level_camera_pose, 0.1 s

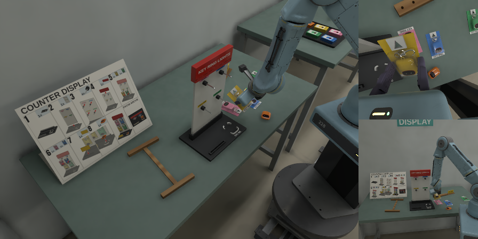R 277 718 881, -19 79 59, 69 -32 64, 49. Base. Camera 850, 0 70 71, 100 0 0
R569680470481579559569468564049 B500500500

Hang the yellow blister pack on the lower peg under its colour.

R563682459469569565570470565046
